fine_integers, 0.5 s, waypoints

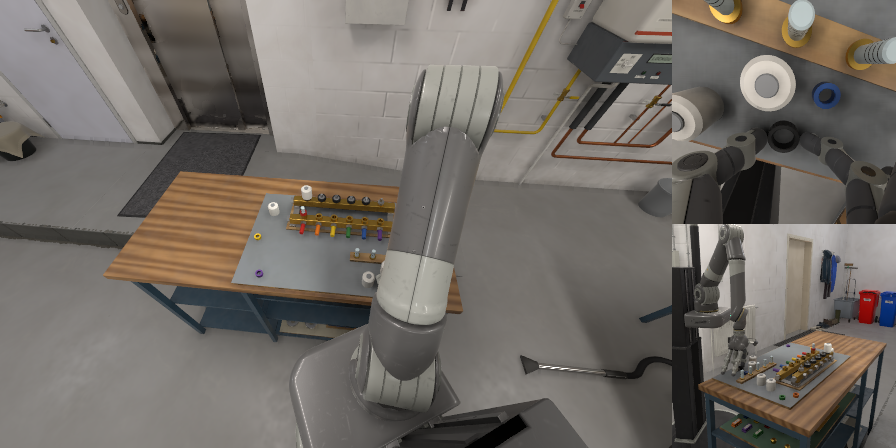R 307 -221 35, 0 2 -100, -23 -97 -2, 36, tips 0 -31 176, 30 124 157, 0 28 177, -30 121 161. Base. Head -22 51. Camera 10 127 861, 59 -24 -77, -38 -92 0
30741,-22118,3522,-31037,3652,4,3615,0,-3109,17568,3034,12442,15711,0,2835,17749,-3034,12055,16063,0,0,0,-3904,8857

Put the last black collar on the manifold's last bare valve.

30795,-21995,4032,-31006,3525,34,1439,0,-1139,16897,3034,11048,16797,0,-134,16666,-3034,11055,16839,20,-1,2,-3897,8857
